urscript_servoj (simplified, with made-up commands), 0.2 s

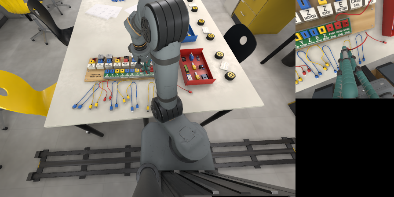R joints -37 13 12 115 -27 61 -18, 483 177 131, 7 -13 -99, 51 -84 15, 14. Torso joints 636. Base. Head 0 63. Camera 3 169 699, 45 0 -89, 0 -100 0
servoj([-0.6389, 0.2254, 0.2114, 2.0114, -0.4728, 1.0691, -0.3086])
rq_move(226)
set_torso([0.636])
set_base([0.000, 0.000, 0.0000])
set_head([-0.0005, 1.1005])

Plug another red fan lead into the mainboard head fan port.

servoj([-0.7082, 0.2358, 0.3369, 1.8810, -0.6018, 1.1303, -0.0674])
rq_move(255)
